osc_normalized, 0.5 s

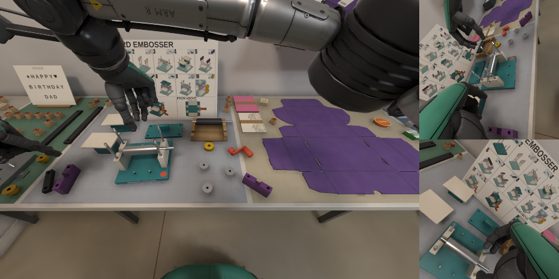R 464 176 175, -23 -2 -97, 97 10 -23, 36, tips 15 21 124, 24 72 125, 6 72 125, -10 41 66, -21 39 60. L 359 391 139, -1 0 -100, -65 76 1, 69, tips 15 10 123, 15 -104 124, 6 -44 74, -10 -40 66, -22 -39 60. Base. Head 0 32. Camera 199 1 386, 69 0 -72, 0 -100 0

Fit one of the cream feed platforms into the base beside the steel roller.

[-0.066, -0.736, 0.109, 0.036, -0.104, 0.204, 0.24, 0.000, 0.000, 0.000, 0.000, 0.000, 0.000, 0.000, 0.000, 0.000, 0.000, 0.000, 0.000, 0.000, 0.000, 0.000, 0.283, -0.066, -0.069, -0.009, -0.001, -0.324, -0.44, 0.000, 0.000, 0.000, 0.000, 0.000, 0.000, 0.000, 0.000, 0.000, 0.000, 0.000, 0.000, 0.000, 0.000, 0.000, 0.000, 0.000, 0.000, 0.000, 0.000]
